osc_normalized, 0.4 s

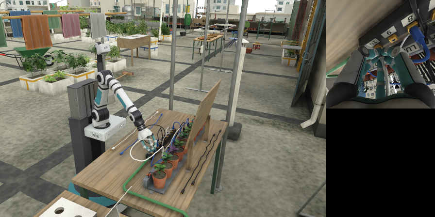R 633 -188 64, 54 -10 -84, 84 1 54, 12, tips 0 -14 146, 13 -5 147, 9 13 146, -8 11 147, -11 -4 146. Base. Camera 1269 -1428 983, -38 83 -40, 91 42 3

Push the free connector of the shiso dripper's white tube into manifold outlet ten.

[0.003, 0.003, -0.053, 0.000, 0.000, 0.000, 0.49, 0.000, 0.090, -0.105, -0.098, 0.036, -0.171, -0.065, -0.088, -0.167, 0.063, -0.084, -0.169, 0.097, 0.032, -0.170, 0.000, 0.000, 0.000]
